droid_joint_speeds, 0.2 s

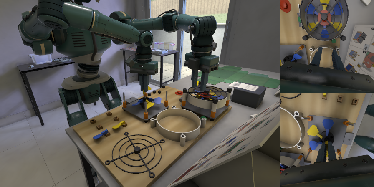R joints 105 -6 -112 81 -71 70 144, 414 93 126, 0 -1 -100, -89 -45 1, 7. L joints 96 23 -101 56 -85 88 114, 605 207 163, 0 7 -100, 99 -14 -1, 31. Torso joints 388. Base. Camera 912 -298 394, -73 54 -42, 61 79 -4

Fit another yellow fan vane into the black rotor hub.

[-0.13, -0.29, -0.10, -0.36, 0.09, -0.12, 1.02, 1.00, -0.48, -0.52, -0.05, -1.15, -0.07, -0.32, -0.16, 0.72, 0.000, 0.000, 0.000, 0.00]
